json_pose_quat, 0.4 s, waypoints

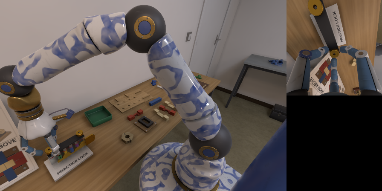R 400 366 109, -1 -1 -100, -77 64 0, 34, tips 0 -25 146, 22 13 146, -22 12 147. Base. Camera -22 335 529, 63 -56 -54, -64 -77 5
{"arm": {"position": [0.400, 0.366, 0.109], "rotation": [0.006, 0.426, -0.904, 0.001], "gripper": 0.034, "thumb": [0.000, -0.025, 0.146], "index": [0.022, 0.013, 0.146], "middle": [-0.022, 0.012, 0.147]}, "base": [0.000, 0.000, 0.000]}

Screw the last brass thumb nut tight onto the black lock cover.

{"arm": {"position": [0.400, 0.365, 0.108], "rotation": [0.004, 0.793, -0.609, 0.001], "gripper": 0.035}}
